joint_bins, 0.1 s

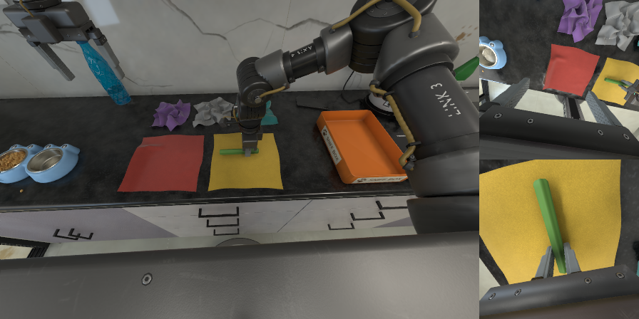R joints 107 4 -119 100 -59 12 96, 490 -54 24, 0 0 -100, 100 -1 0, 20. L joints 145 27 -136 90 -77 47 137, 525 326 315, 0 0 -100, 0 -100 0, 110. Torso joints 684. Base. Head -3 56. Camera 121 -3 517, 56 -3 -83, -5 -100 0

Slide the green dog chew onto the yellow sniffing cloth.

129 130 128 136 128 124 136 32 128 128 128 128 128 128 128 255 128 128 128 128 128 128
